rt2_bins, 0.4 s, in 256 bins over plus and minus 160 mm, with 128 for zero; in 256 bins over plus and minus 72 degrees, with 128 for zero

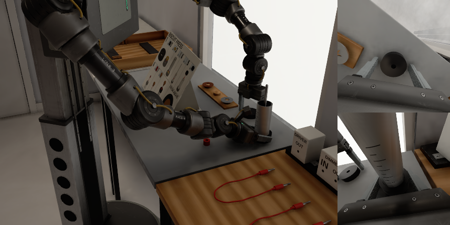R 617 129 20, 66 63 -41, 69 -72 0, 73. L 556 296 18, 0 0 -100, 88 -47 0, 84. Base. Camera 689 -1084 748, -30 83 -47, 95 32 -2

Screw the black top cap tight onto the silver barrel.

0 128 128 128 128 128 128 109 128 128 128 128 128 128 163 128 128 128
